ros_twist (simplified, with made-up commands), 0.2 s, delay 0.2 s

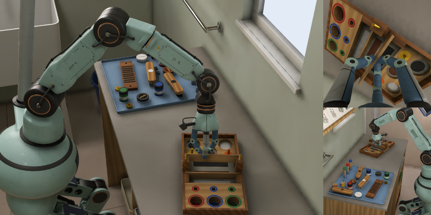R 439 -324 67, -11 -34 -93, 29 89 -36, 3, tips 0 -12 146, 6 5 144, -6 5 144. Base. Camera -55 -1416 1189, 24 75 -61, 95 -30 0

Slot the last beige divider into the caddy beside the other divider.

twist: {linear: {x: 0.002, y: -0.004, z: -0.008}, angular: {x: 0.00, y: 0.00, z: 0.00}}
gripper: {position: 0.000}
thumb: {thumb_x: 0.000, thumb_y: 0.000, thumb_z: 0.000}
index: {index_x: 0.000, index_y: 0.000, index_z: 0.000}
middle: {middle_x: 0.000, middle_y: 0.000, middle_z: 0.000}
cmd_vel: {linear: {x: 0.000, y: 0.000}, angular: {z: 0.00}}
